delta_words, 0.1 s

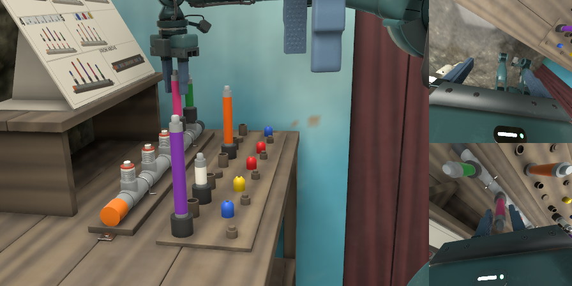R -95 197 1080, 0 100 0, 75 0 -66, 36. L 77 43 407, 0 100 0, -2 0 100, 110. Base. Camera 365, -1 29 96, 100 4 0

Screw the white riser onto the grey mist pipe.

R up 13 L right 0 B500500500
